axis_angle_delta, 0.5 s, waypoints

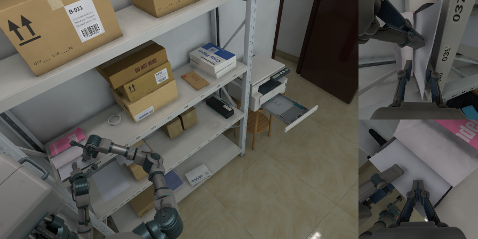R 659 -39 577, 45 47 -76, 72 -70 -1, 0. L 640 15 577, 94 0 -33, -33 -1 -94, 30. Base. Camera -348 -206 1581, 63 -30 -72, -57 -81 -16

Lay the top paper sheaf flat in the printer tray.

right position: 0.0 0.0 -0.2; rotation: -0.18 0.94 0.28 0.4; gripper: 0.0
left position: -0.6 0.0 -0.7; rotation: -0.05 -0.08 1.00 0.9; gripper: 0.0
base: 0.0 0.0 0.0
